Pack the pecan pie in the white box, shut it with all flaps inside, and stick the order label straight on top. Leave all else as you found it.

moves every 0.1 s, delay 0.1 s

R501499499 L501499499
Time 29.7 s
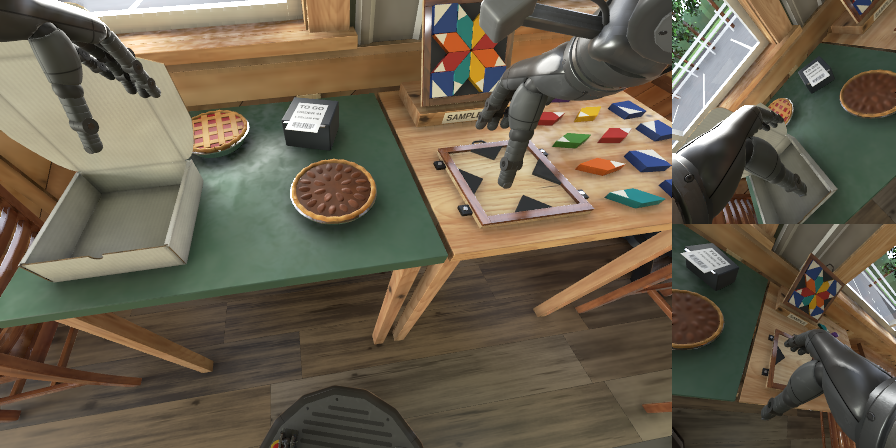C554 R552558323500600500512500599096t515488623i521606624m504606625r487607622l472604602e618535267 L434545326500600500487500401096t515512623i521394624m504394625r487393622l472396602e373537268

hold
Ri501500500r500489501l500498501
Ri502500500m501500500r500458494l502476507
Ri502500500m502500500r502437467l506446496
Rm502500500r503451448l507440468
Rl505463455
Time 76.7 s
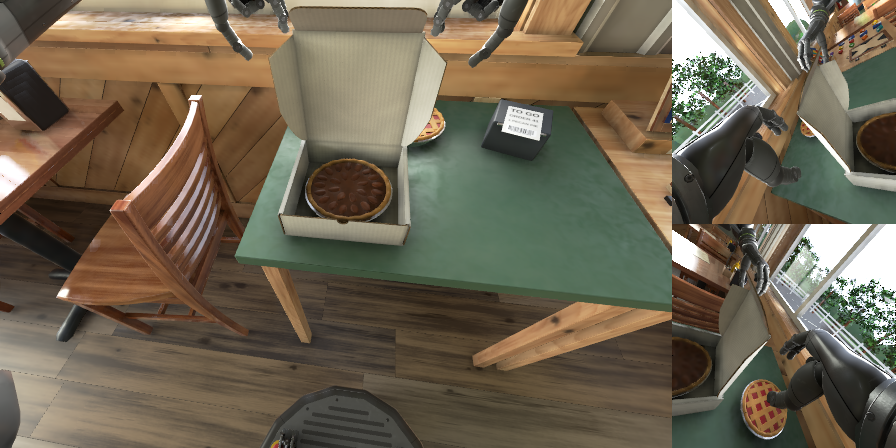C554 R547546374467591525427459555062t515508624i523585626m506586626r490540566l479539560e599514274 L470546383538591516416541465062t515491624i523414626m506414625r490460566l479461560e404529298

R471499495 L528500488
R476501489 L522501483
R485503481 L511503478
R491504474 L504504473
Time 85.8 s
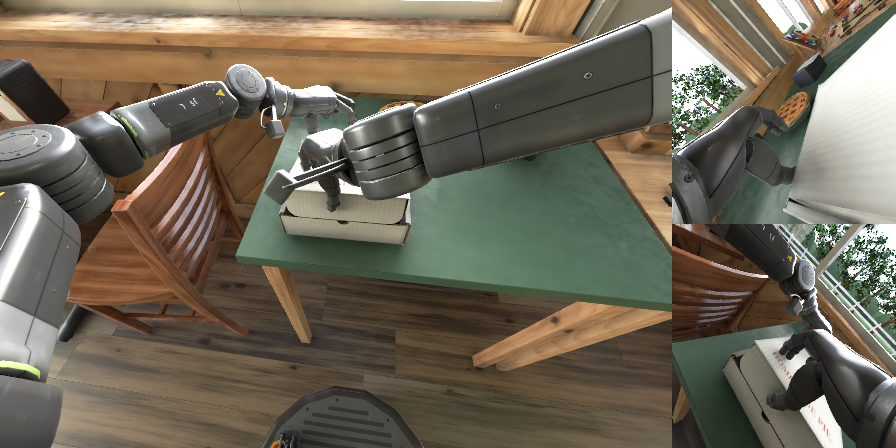C554 R492583331490597520458477588064t514505624i524585625m507585627r490540566l479539560e577506282 L499595386539589523416544469062t517492625i523415625m506415625r490460566l479461559e414554307

R500501497m500493498 Lt501502500
Rt499511499
R500500498i499492500m500495499 Lt500501499
R501500497501498500500t499510500
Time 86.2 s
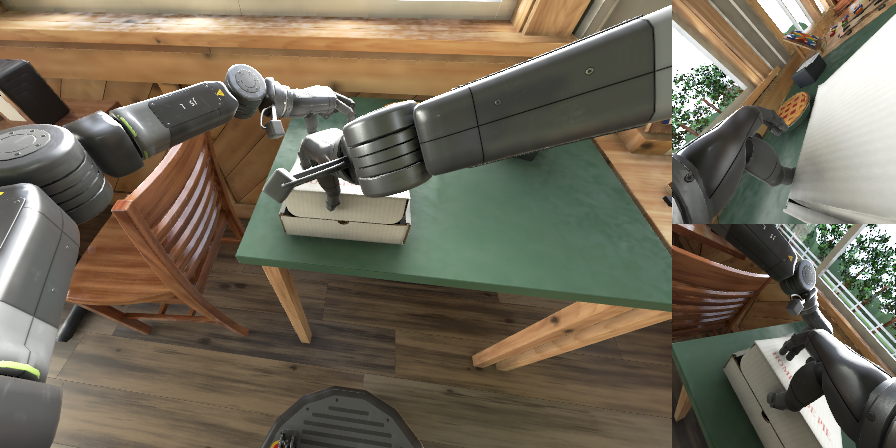C554 R492583331490598519457478588061t515507624i524585625m507583625r490540566l479539560e576506282 L499595386539589523416545469063t516493625i523415625m506415625r490460566l479461559e414554307

R502498497505498502500m500497500
R503497496509498504500t499510500m500499500
R504495497512498506500i500496500m500503500 Lt500502500
R504495499513498506500t499508500i500501500m500505500
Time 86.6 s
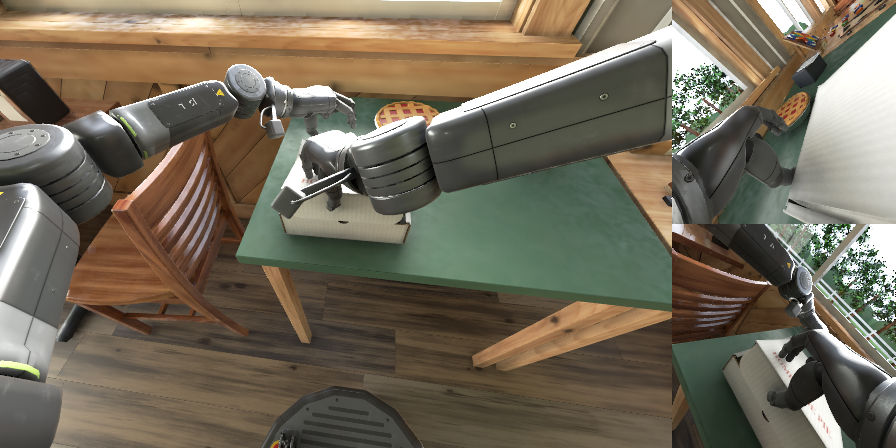C554 R492582330486595527457469585054t515510624i523578625m507580625r490540566l479539560e579508282 L499594386539589524416545469062t515492624i523415625m506415625r490460566l479461559e414554307

R503496501511498505500i500506500 Lt501502501
R502498503508498504500t498506500i500507500m500503500 Lt502501501
R502500506505499503500 Lt503501501
R502501507503500502500i500503500
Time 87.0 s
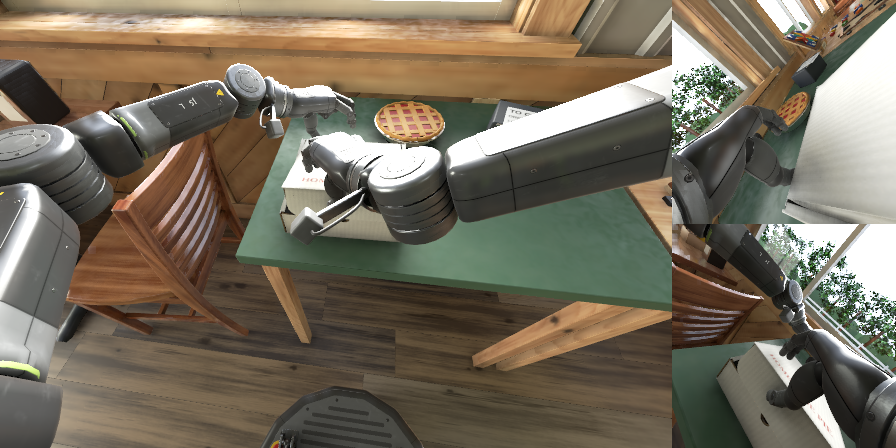C554 R493581330479590539457456579060t516509625i523584626m507585625r490540566l479539560e585515284 L499594386539589524416545469063t513493624i523415625m506415625r490460566l479461559e414554307

R502501507503500501500t497506500e501505502 Lt505500500
R502502506t496507500
Rt495508499 Lt506501500
Lt507501500
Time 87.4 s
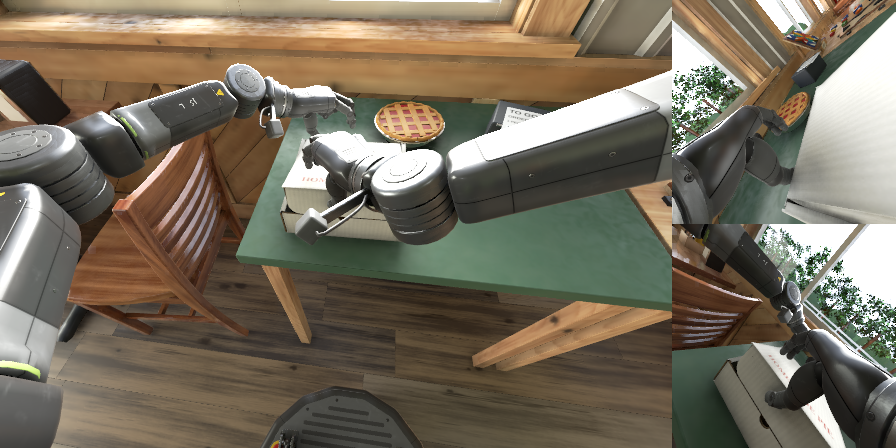C554 R493581332478589540457454578063t518507625i523585626m507586625r490540566l479539560e586516285 L498594387539589524416545469062t512491624i523415625m506415625r490460566l479461559e415554308

Rt494509500 Lt507502500
Rt493509500 Lt507502500
R502501504 Lt507502500
R502500504t492509500
R502498504 Lt508503500
R502496504t491510500
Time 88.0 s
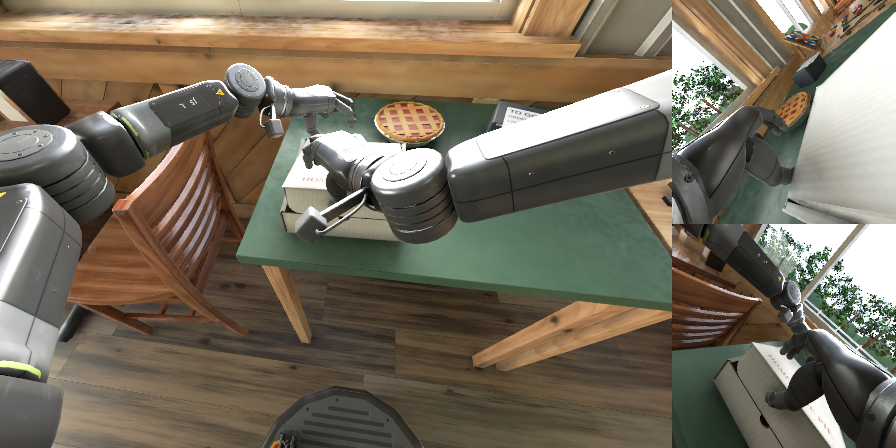C554 R493581332478589540457454578063t517507624i523585626m507586625r490540566l479539560e586516284 L498594387539589524416545469061t514491624i523415625m506415625r490460566l479461559e415554307

R502495504 Lt508503500
R502493503
R501493502
Rt494510499
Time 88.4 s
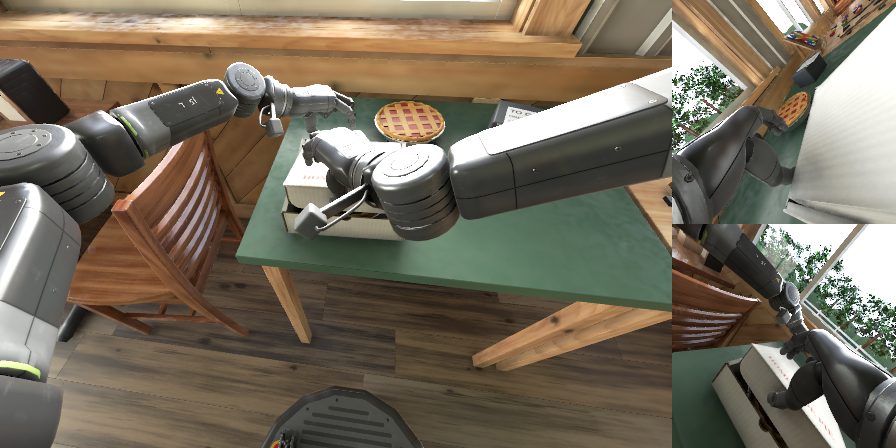C554 R493580332478589540457454578062t514508625i523585626m507586625r490540566l479539560e586516284 L498594386539589524416544469062t515492624i523415625m506415625r490460566l479461559e415554307

Rt495510499
R502498502
Rt497509499
Lt508503500
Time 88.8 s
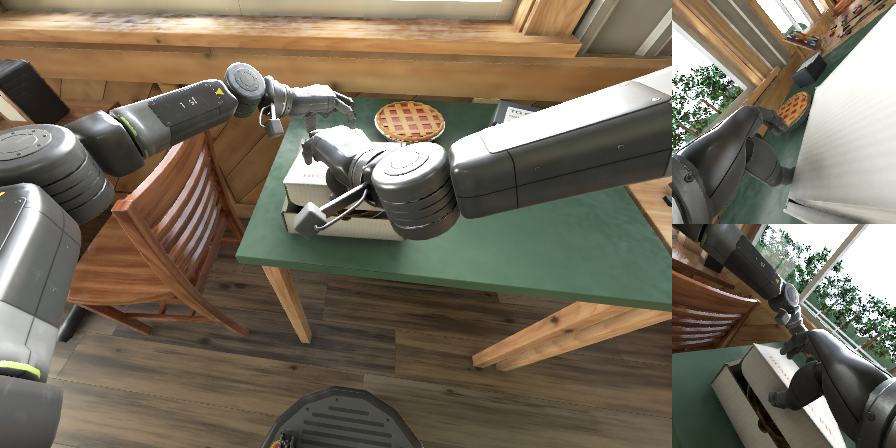C554 R493579332478589541457454578061t513510624i523585626m507586625r490540566l479539560e586515283 L498594386539589524416545469062t515492624i523415625m506415625r490460566l479461559e415554307

Rt497507500
R502500502t498507500
R502502502501499500500
R502504502t498506500
R502505503t498506500
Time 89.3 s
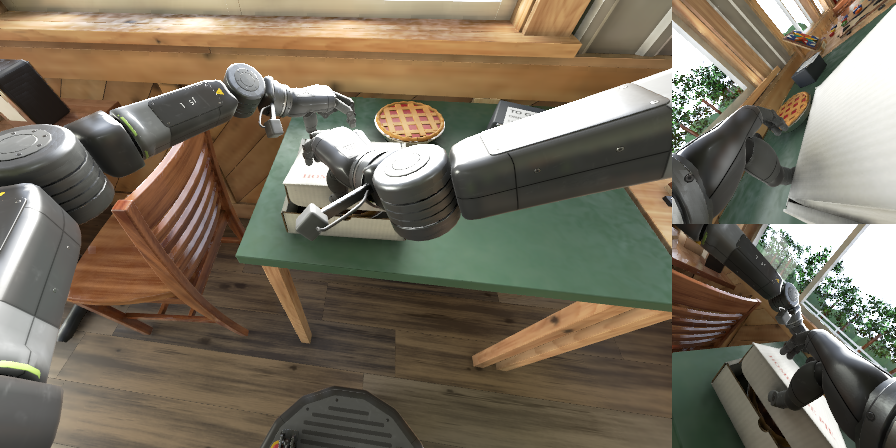C554 R493580332478589540457454577061t514510624i523585626m507586625r490540566l479539560e586516284 L498594387539589524416545469062t515492624i523415625m506415625r490460566l479461559e415554307

R502505503501499500500
R502505503
R502505503500499500500
R501505503499499499500
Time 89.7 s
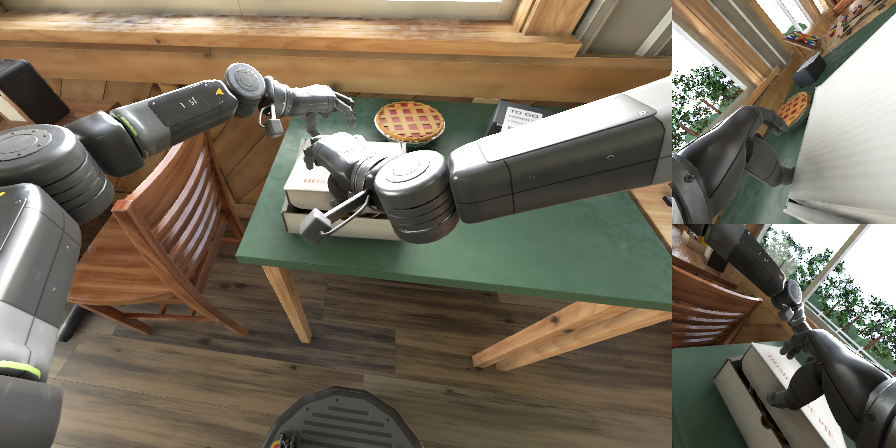C554 R493583332477589540456454577062t515509625i523585626m507586625r490540566l479539560e587518284 L498594387539589524416545469062t515492624i523415625m506415625r490460566l479461559e415554307

R501504503498500498500t496506500e495498501 Lt508504500
R501504502498500498500e495495500
R501504502497500498500
R501505502495500497500
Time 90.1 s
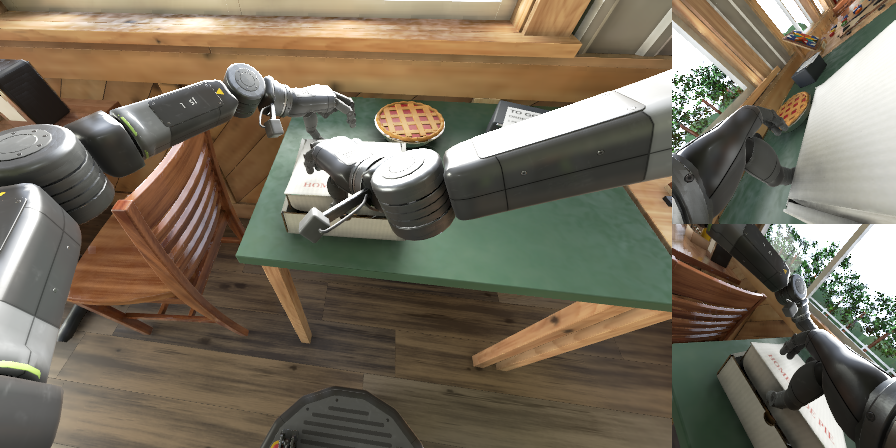C554 R493585332479591536455458579062t516508625i523585626m507586625r490540566l479539560e586517284 L498594386539589524416545469063t515492624i523415625m506415625r490460566l479461559e415554307

R500504503494500496500
R499504502494500496500t495507499 Lt508503500
R499503502493500496500
R500503502493500496500
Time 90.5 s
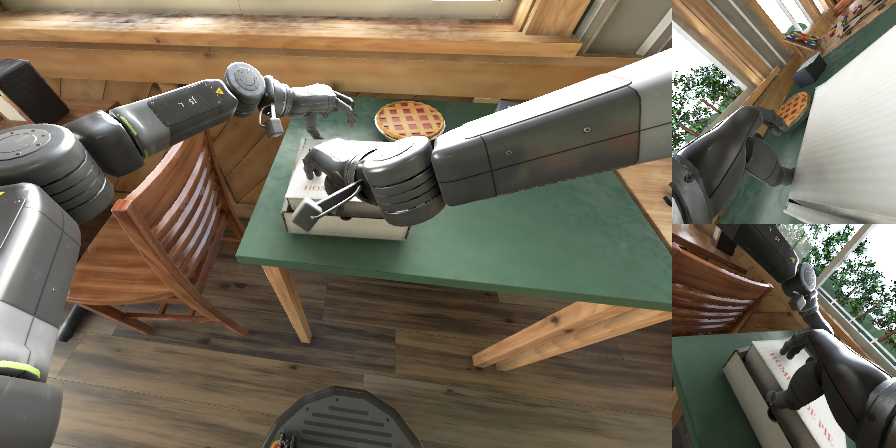C554 R493588332484595527453469582062t515508624i523585626m507586625r490540566l479539560e582513284 L498594386539589524416545469063t515493624i523415625m506415625r490460566l479461559e415554307

R500501502496499497500 Lt508502500
R501501501
R501500501499500499500i501499500m499500501
hold
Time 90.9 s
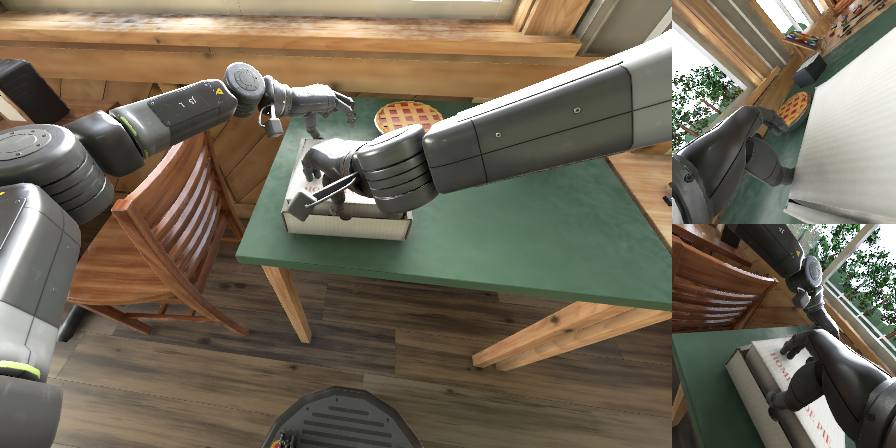C554 R493588332487596523452474584064t515507624i523586625m507586625r490540566l479539560e579511284 L498594387539589524416545469063t515492625i523415625m506415625r490460566l479461559e415554307

hold
Rt495509500
Rt495510500i501499500
R501502501496500497500
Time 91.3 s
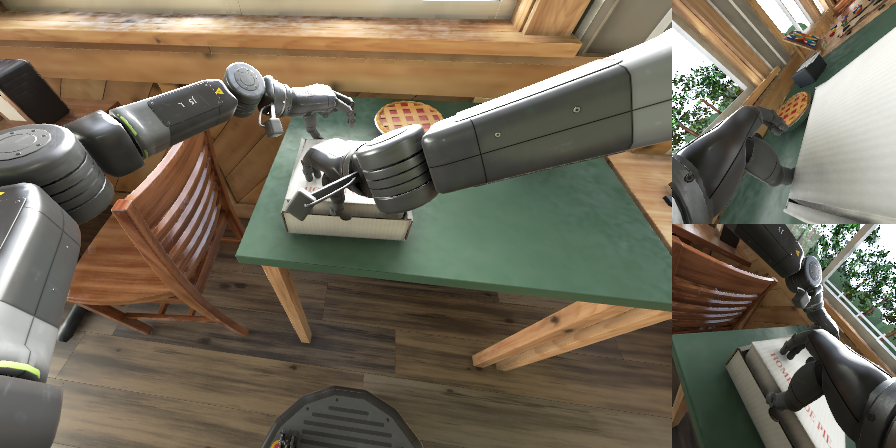C554 R493588332487596523452474584064t515506624i524586625m506585625r490540566l479539560e579511284 L498594386539589524416545469063t515492625i523415625m506415625r490460566l479461559e415554307

R501504500491500494500e488494500
R500507497490500493500t495511499e489497502
R500509494491500494500e491500503
R500510493493499496500t495512499i500498500e494506505
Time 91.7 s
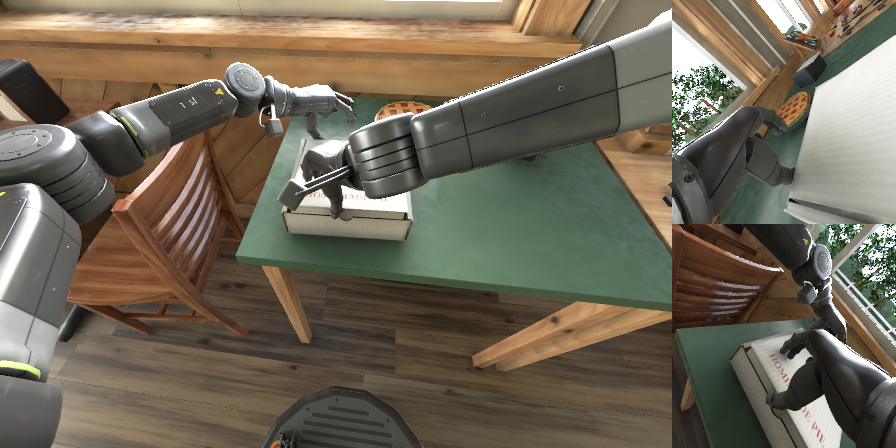C554 R493590331493599514452484586065t515507625i524587625m505587625r490540566l479539560e577510284 L498594387539589524416545469063t515492625i523415625m506415625r490460566l479461559e415554307

R499510492494499497500t496511499m501497501e497509506 L502500497
R500506492496499497500e500509505 L503498502t507501499
R500502492497499498500m502495501e501506503 L503496508
R503493492t500504500i500501500m502493500e509505500 L500487510t504500500
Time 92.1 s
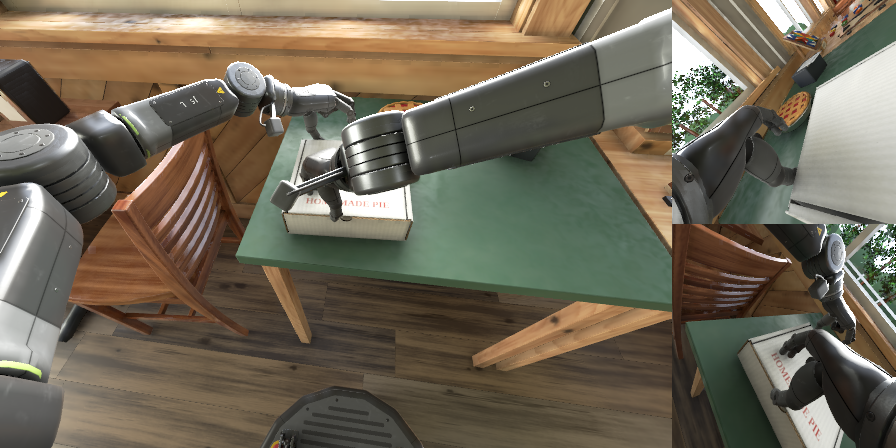C554 R493592329497600508451491587058t511514624i524585625m506590626r490540566l479539560e576511285 L499594387539589523416544469064t519493624i523415625m506415625r490460566l479461559e415554307

R508481491498500500500t502501500m501493500e515498494 L495475508t498500500
R513470490499500500500t503494501m500498499e518487486 L489464502t494499500
R516463488t503492501m499502499 L485457497t494499500
R515466490t502493500 L486459495
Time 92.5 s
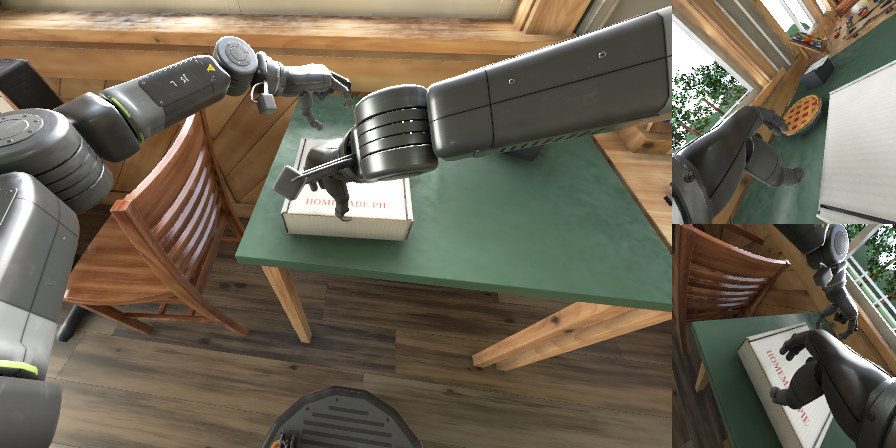C554 R496584325497600506451493587055t513514624i524586625m507583626r490540566l479539560e580510282 L496584390539589523416545469063t518493624i523415625m506415625r490460566l479461559e416550307

R514472492 L489466495
R509483496t501498500 L494480498
R504492498 L497491499
hold
